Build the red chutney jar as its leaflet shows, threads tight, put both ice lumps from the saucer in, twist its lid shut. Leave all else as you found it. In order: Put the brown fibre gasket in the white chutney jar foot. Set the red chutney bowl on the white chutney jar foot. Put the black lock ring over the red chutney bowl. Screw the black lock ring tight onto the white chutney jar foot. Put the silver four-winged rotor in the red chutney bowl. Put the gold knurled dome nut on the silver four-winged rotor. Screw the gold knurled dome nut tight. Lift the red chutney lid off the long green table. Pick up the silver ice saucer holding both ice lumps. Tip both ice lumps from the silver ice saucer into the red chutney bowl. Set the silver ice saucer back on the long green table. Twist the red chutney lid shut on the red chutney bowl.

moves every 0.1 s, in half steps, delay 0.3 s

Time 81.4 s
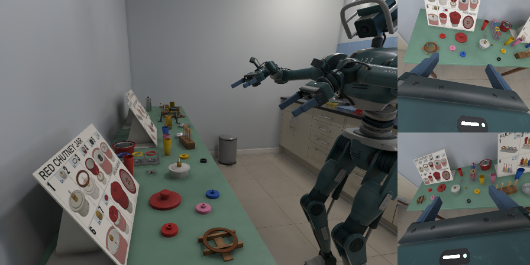C516 R551527554417547470469506595110e634515632 L570534434418557501500500600110e669514383

R505510505505502495500
hold
R498500500
hold
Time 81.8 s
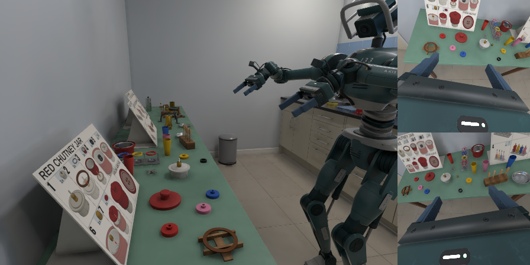C516 R553534556421556477472500596110e634515632 L570534434418557501500500600110e669514383

hold
B501499501
B506497504
B514494508
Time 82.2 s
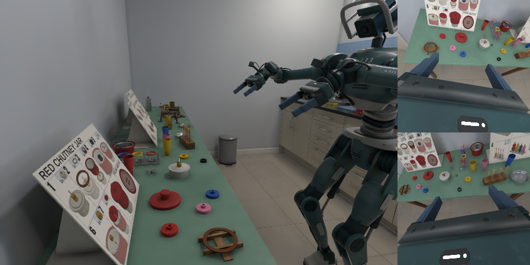C516 R553534556421557478472500596110e634515632 L570534434418557501500500600110e669514383

B523491513
B532487518
B539484523
B546481526
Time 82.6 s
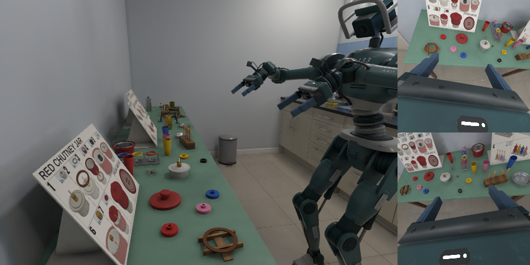C516 R547534554422557476470500595110e625515632 L566534433418557499498500600110e666514384

B551479529
B557478532
B560477535
B563475537
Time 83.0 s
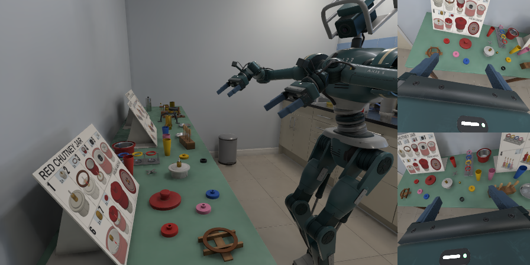C516 R528534549423557471464500593110e605515632 L555534429418557493492500600110e659514386

B565474538
B566474538
B564475536
B562476536
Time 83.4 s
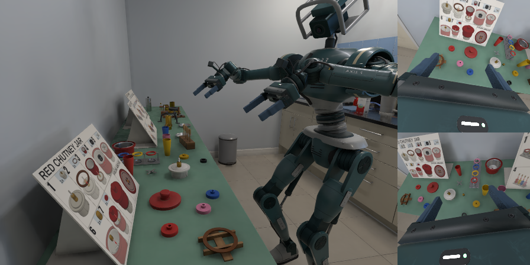C516 R497534536427557463454500589110e567515627 L537534420419557485481500598110e646514388

B559477534
B554479532
B550480529
B543482525
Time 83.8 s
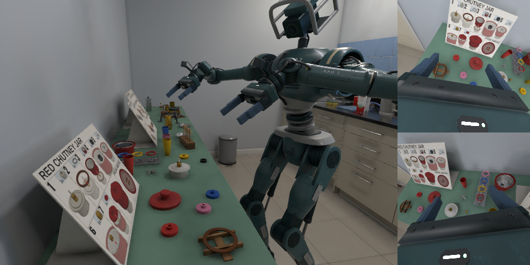C516 R463534518432557454444500583110e516515615 L517534408422557475469500595110e628514389

B536485521
B529488517
B521492512
B512495507
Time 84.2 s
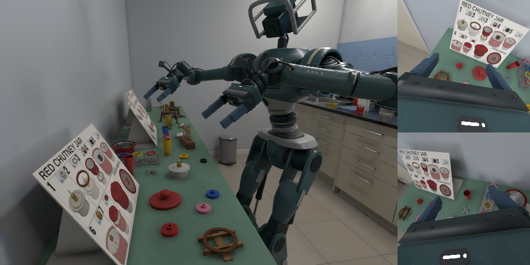C516 R443534505436557449438500578110e489515606 L506534399424557469462500592110e617514389

hold
hold
hold
hold
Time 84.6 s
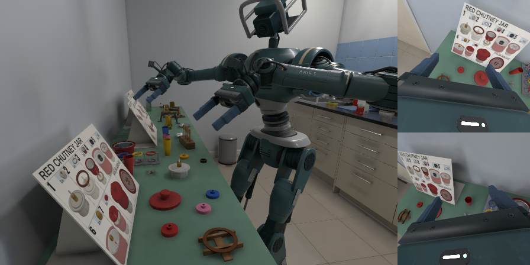C516 R437534500437557447436500577110e480515602 L502534395425557467460500591110e614514389

hold
hold
hold
L507526497500494500500
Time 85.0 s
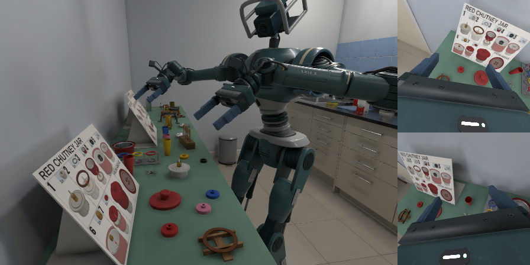C516 R438534500437557447436500577110e480515602 L503534396425557467460500592110e614514389

L513556494502486498500
L519578493502480498500
L521588494502478498500
L524594492502476498500
L524598490501474496500
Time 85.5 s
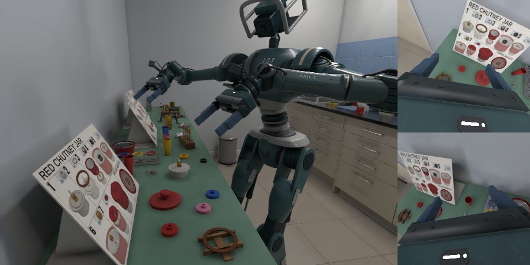C516 R438534500437557447436500577110e480515602 L504540395427558464455499589110e615516389

L524602492503474496500
L524600492502474498500
L526600492502474498500
L526598492503474496500
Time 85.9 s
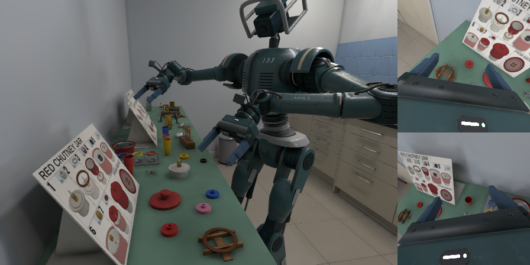C516 R438534500437557447436500577110e480515602 L509560393436559452440499580110e614523390

L524590492501478496500
L521578494500480498500
L517564495502484498500
L513550496502488498500e486518508
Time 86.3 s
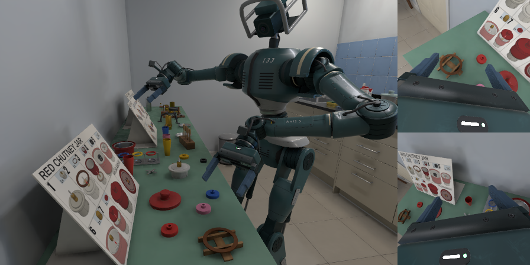C516 R438534500437557447436500577110e480515602 L515582391447561442425499567110e611533393

L509536497500490498500
L506526499500492498500
L504516499
L502506498
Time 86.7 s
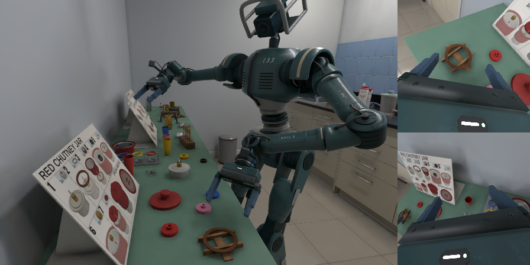C516 R438534500437557447436500577110e480515602 L518596390455563436418500557110e608540396

L500502500
L500502500
hold
hold
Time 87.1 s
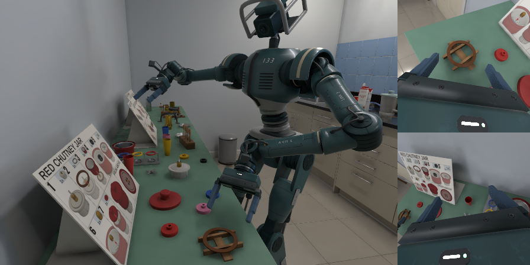C516 R438534500437557447436500577110e480515602 L519600390458563435416500554110e607541397

hold
L493512483
L486526465500498502500
L481532458
L478534462500500500500
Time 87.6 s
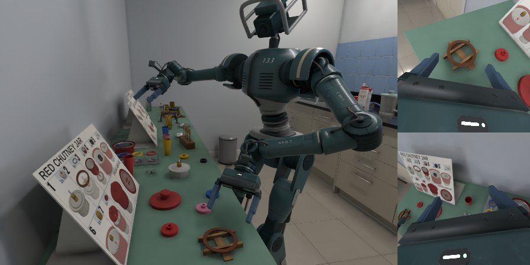C516 R438534500437557447436500577110e480515602 L519601389458563435416500554110e607542397

L481528468
L486522477
L489516484
L492512488
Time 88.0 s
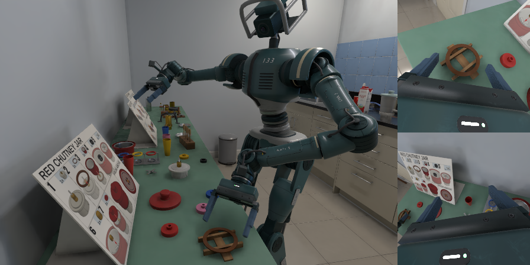C516 R438534500437557447436500577110e480515602 L516607381459563434415500553110e605543398

L495506493
L499504496
hold
hold
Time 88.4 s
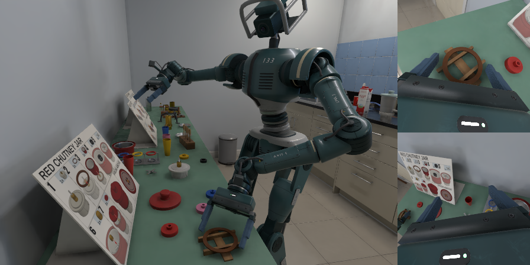C516 R438534500437557447436500577110e480515602 L513611377458563434415500553110e602545398

hold
L500500500500500500469
hold
hold
hold
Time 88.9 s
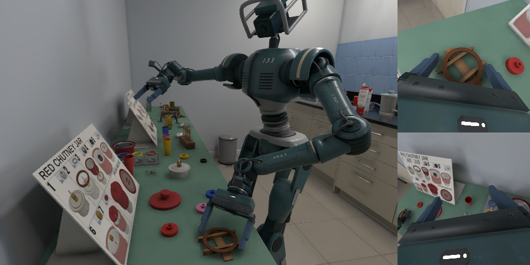C516 R438534500437557447436500577110e480515602 L513611377458563434415500553110e602545399

hold
hold
hold
hold
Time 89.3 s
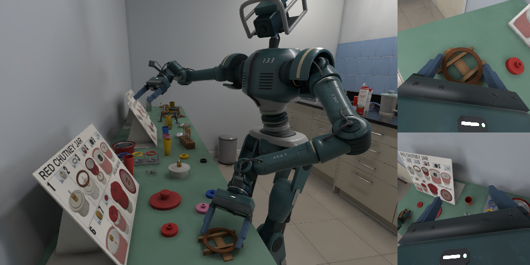C516 R438534500437557447436500577110e480515602 L513611377458563434415500553093e602545399

L500472500
L497442504
L493424519500506500500
L485426542500516500500
L474446571500526500500
L466468593500532500500
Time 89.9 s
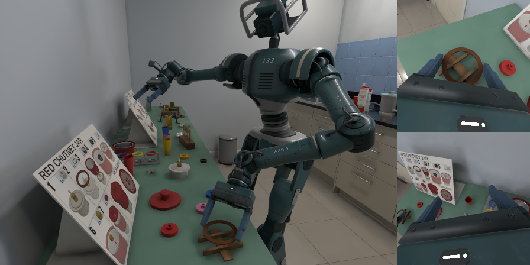C516 R438534500437557447436500577110e480515602 L512601379457563435416500555093e604541396

L461480605500534500500
L461482605500536500500
L463482607500536500500e469502505
L463480605500536502500
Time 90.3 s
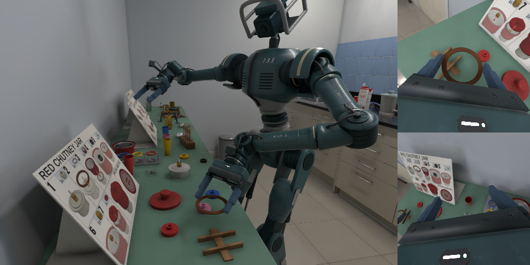C516 R438534500437557447436500577110e480515602 L505592397444563446430500572093e602540396

L463482605500536502500
L465482608500536500500
L465482608500536500500
L465480608502536500500
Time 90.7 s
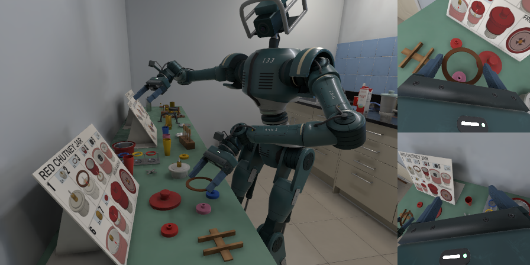C516 R438534500437557447436500577110e480515602 L497588420431562463452500588093e595541397

L465482606502536500500
L467480606500536500500
L467480606500536500500
L467482608500536500500
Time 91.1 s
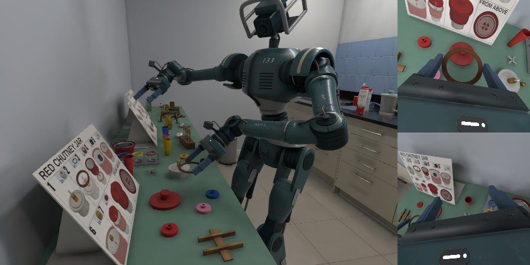C516 R438534500437557447436500577110e480515602 L490585440425563480474500597093e587542400

L467482606500536500500
L470482604500536500500
L473492597500532500500
L477504583502528500500
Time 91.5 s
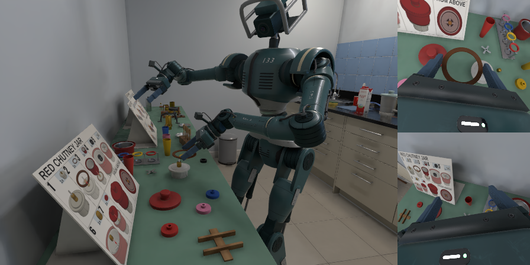C516 R438534500437557447436500577110e480515602 L482581464422563500501500600093e575542405

L485522552502518500500
L494536523500508500500
L499538506
L500530500
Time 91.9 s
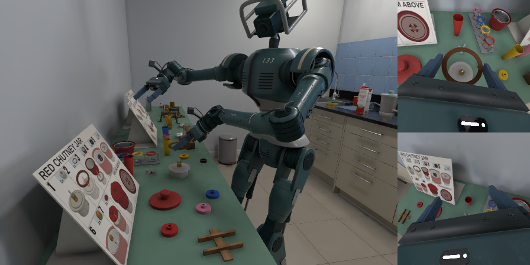C516 R438534500437557447436500577110e480515602 L476581484424563519524500597093e562541413

L500520500
hold
L502502500
hold
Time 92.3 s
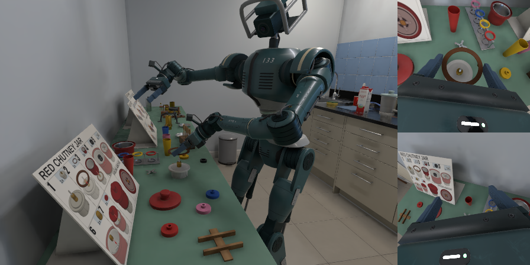C516 R438534500437557447436500577110e480515602 L476587484425563519525500597093e562543414

hold
hold
L500522498502502500500
L501542494
L501550494502500500500
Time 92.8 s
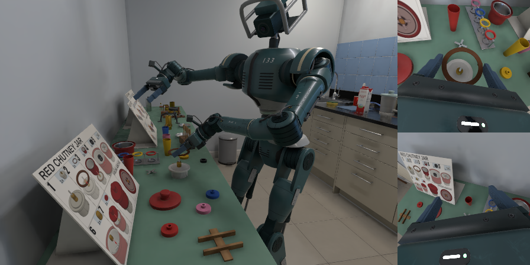C516 R438534500437557447436500577110e480515602 L476588484425563519525500597093e563544415

L500546498
L502540502
L502532502
L500522500
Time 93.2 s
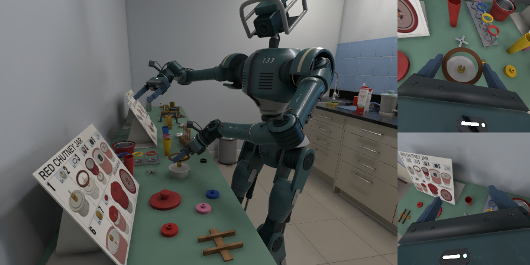C516 R438534500437557447436500577110e480515602 L476595484425562520525499597093e565547416

L500514500
L500508500
hold
hold
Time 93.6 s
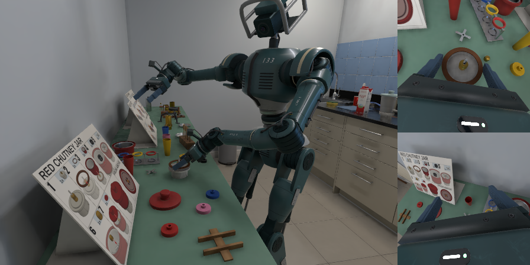C516 R438534500437557447436500577110e480515602 L476603484425562520525499597093e566551418

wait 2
L498500500
hold
L498500500
hold
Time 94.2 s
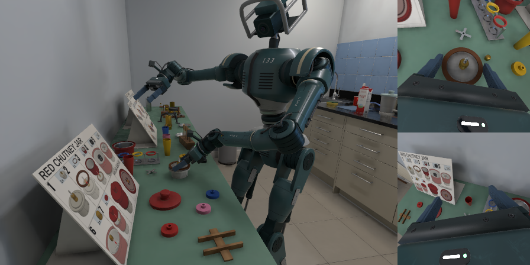C516 R438534500437557447436500577110e480515602 L476603484425562520525499597093e566551418

hold
hold
L500500500500500500517
hold
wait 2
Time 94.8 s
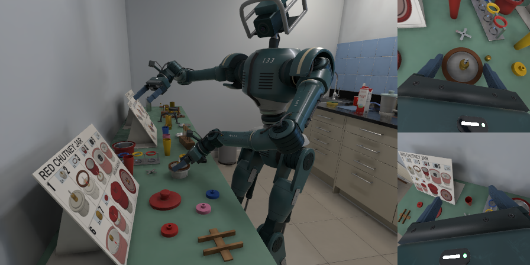C516 R438534500437557447436500577110e480515602 L476603484425562520525499597096e566551418

hold
hold
R494510509498508498460 L521482494
R489520518499518494460 L545464487
R483530526499526492460 L560448480
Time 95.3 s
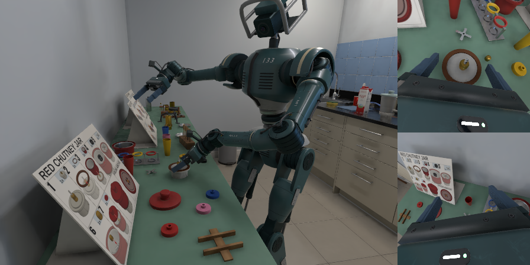C516 R438534500437557447436500577110e480515602 L476603484425562520525499597110e566551418

R481534529498530489460 L566444471500498500500
R480536533498532489460 L552450444500490502500
R480538533498532489460 L533458416500482502500
R480540533498532487500 L519464400500478502500
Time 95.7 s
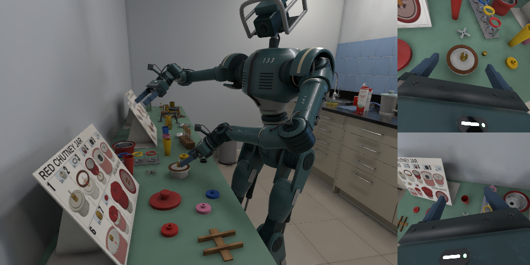C516 R435539505433560456448503585085e480516602 L486595481424562520525499597110e571549412

R478540535498534487500 L514468395500476502500
R480540535500534490500 L512472395500476502500
R482538535500532490500 L510472394500476502500
R482538533498532487500 L512470395500476502500
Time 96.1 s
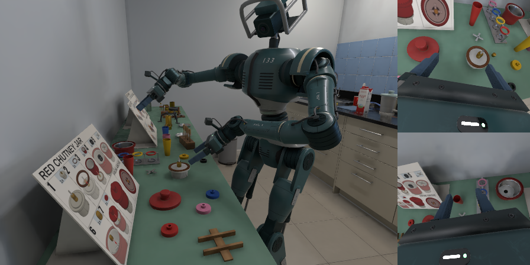C516 R431547512430565472470509595049e480518601 L493586463421561510512499599110e583542402

R482540533498534487500 L512470395500476502500
R482538533498534489500 L512472395500476502500
R482538533498532489500 L513470393498476502500
R482538535498532489500 L512470395498476502500
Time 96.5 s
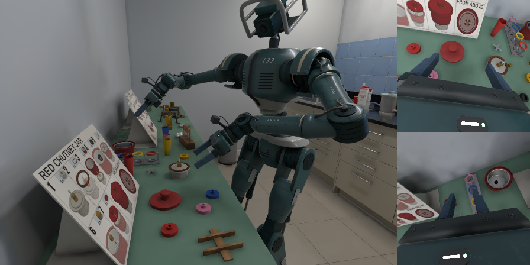C516 R426556520431572490499512599040e479522598 L497579437420560494492499600110e598533394

R482538533498532487500 L512472397500476502500
R484540534498534487500 L513474403500478502500
R484540534498534489500 L511476413500480502500
R484538534498532489500 L508480430500484502500
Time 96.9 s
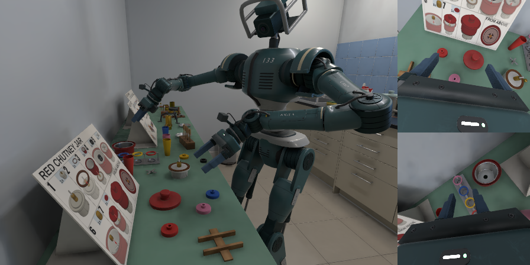C516 R422565528436577505523513596040e479524596 L500572414421558479474500597110e608526391

R484536532498532487500 L507486446500488500500
R484538532498532487500 L505490458498490500500
R486540532498534489500 L504490468498492500500
R486538532500534490500 L503494482
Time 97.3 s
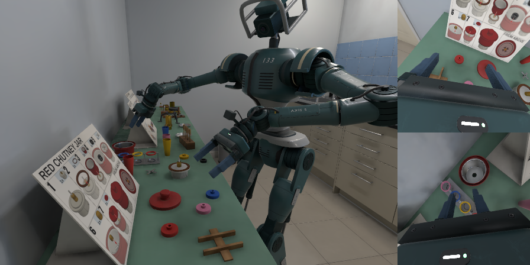C516 R419572534445582517545512589040e478526594 L502568400424557471464499593110e613523390

R486536532498532489500
R486538532498532489500
R485538530498532489500
R487534526498528489500
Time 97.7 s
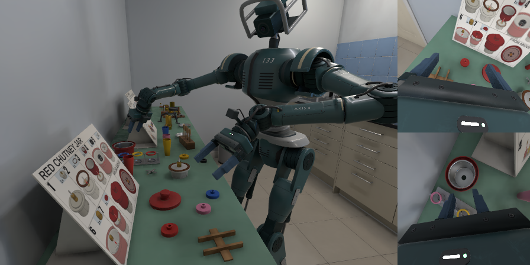C516 R416580541458586529566508574040e478529590 L503566394425557467460500591110e614522390

R490528523499524492500
R493522519499520494500 L500500500
R493518515499516494500
R494514511499512496500
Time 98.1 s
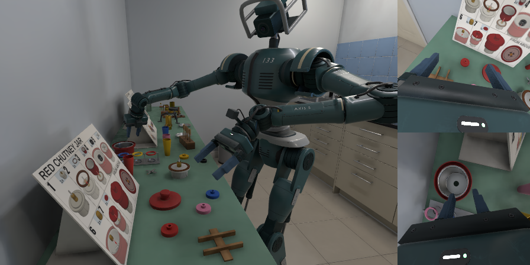C516 R413589548473589536583503556040e477532584 L503566394425557467460500591110e614522390

R495510507500510498500
hold
R500502502500502500500
R500500502
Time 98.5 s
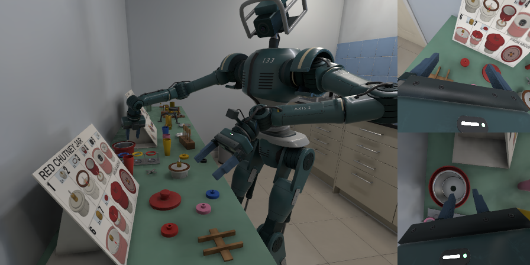C516 R412592550480591537588500547040e476533581 L503566394425557467460500591110e614522390

hold
hold
hold
R502516513
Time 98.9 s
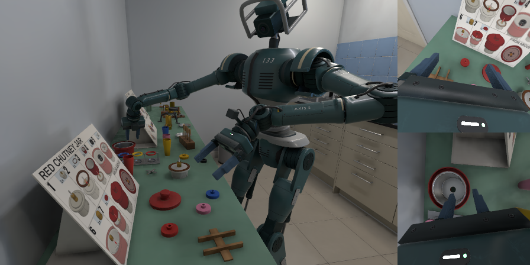C516 R411592551480591538589500546040e476533581 L503566394425557467460500591110e614522390

R504532525
R501540529e506504513
R496540522
R496532513
R496526510
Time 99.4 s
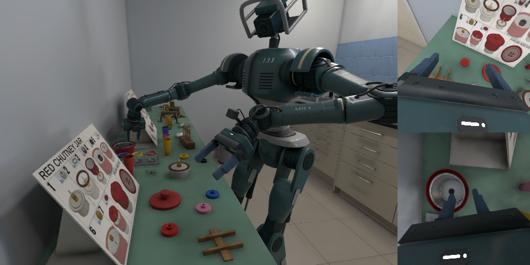C516 R412595553480591538589500546040e477534582 L503566394425557467460500591110e614522390

R497520508
R497516506
R497508504
R500504502
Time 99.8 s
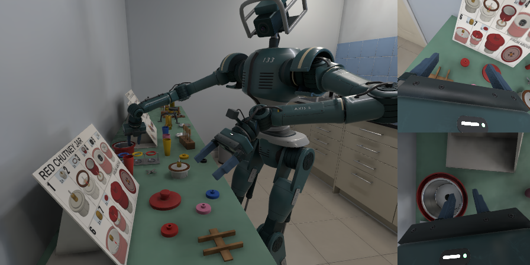C516 R411603557480591538589500546040e478536583 L503566394425557467460500591110e614521390

hold
hold
hold
R498500500498500500467
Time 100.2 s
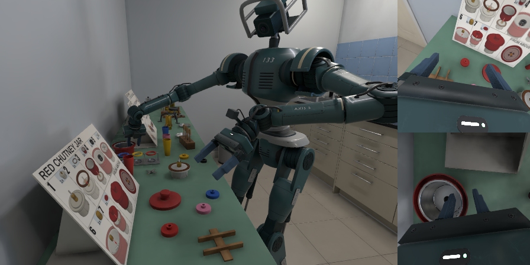C516 R411605558480591538589500546040e478536582 L503566394425557467460500591110e614521390

hold
hold
hold
hold
hold
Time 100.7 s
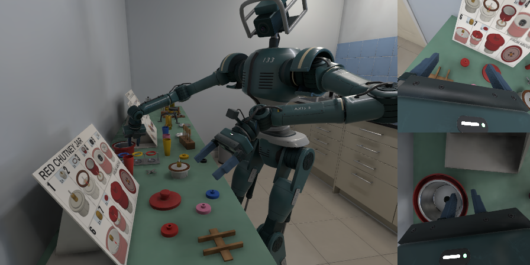C516 R410605558480591537589500546025e478536582 L503566394425557467460500591110e614521390

hold
hold
R500472500
R500444500
R498418500502494502500
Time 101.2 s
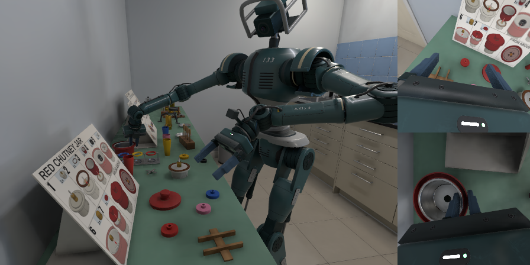C516 R410605558480591537589501546019e478536582 L503566394425557467460500591110e614521390

R498410498503486505500
R499414494503478509500 L500500500
R497424491502470511500
R497434493502468511500
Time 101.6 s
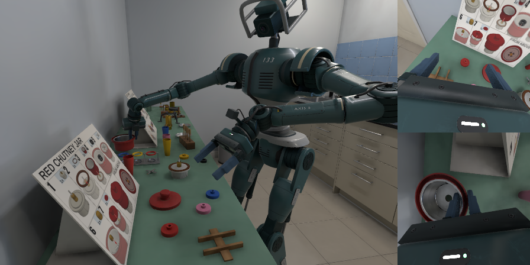C516 R410590558477590537586501551019e477531587 L503566394425557467460500591110e614521390

R497438491502468511500
R497438491502466513500
R497438491502466513500
R497438491502468511500
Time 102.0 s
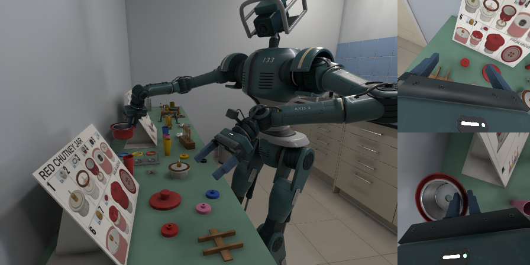C516 R410577556465588532574505567019e478527594 L503566394425557467460500591110e614521390

R498438489502468511500
R500438490502466513500
R500438490500466512500
R500438488500466512500
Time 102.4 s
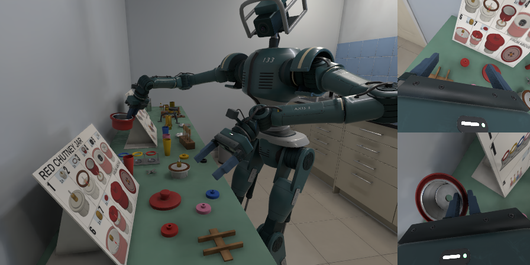C516 R409562554449583522552510585019e481520602 L503566394425557467460500591110e614521390

R502444486502468511500
R505450483502468511500
R508454479502468513500
R513466474502468513500
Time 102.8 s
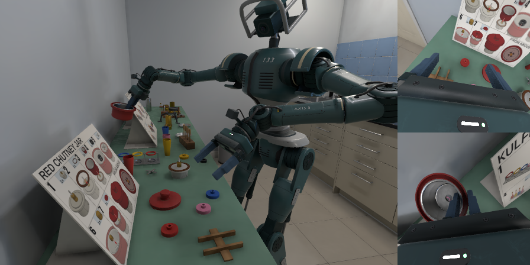C516 R410549551438578508528512595019e485516608 L503566394425557467460500591110e614521390

R516476466502466511500
R522490457500466510500
R527504448500468512500
R535524437502468513500
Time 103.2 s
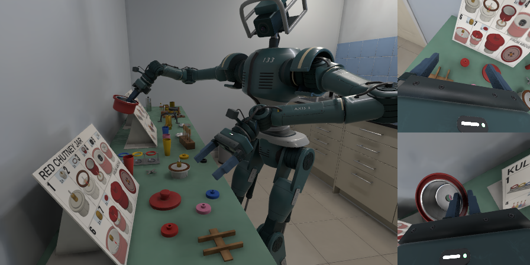C516 R412542547432573496506511599019e487514612 L503566394425557467460500591110e614521390

R543540428502468511500
R546548423500466510500
R548550421500466510500e492518486
R550550421502468511500e489518484
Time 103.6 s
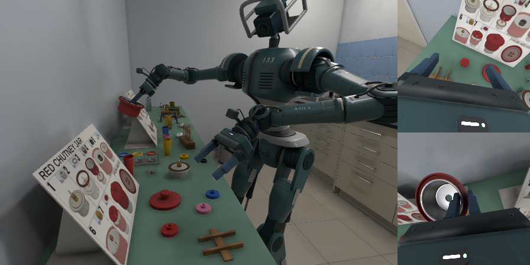C516 R418545534429568480480509598019e488514613 L503566394425557467460500591110e614521390

R548548421502468511500
R545546429500470510500
R539542438501474508500
R533532451501478506500
